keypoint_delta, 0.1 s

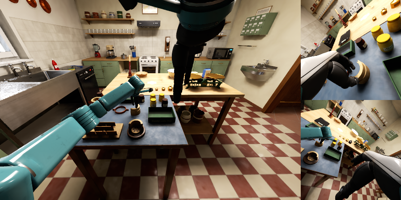R 74 97 230, 0 100 0, 36 0 93, 96, tips 15 -12 123, 21 106 124, 4 106 125. L -105 386 586, 0 100 0, 44 0 -90, 26, tips 15 -27 124, 24 -67 125, 7 -68 125. Camera 473, 0 51 86, 100 0 0

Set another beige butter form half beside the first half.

R500500500 L499509500502500496498500504t500500500i500500500m500500500
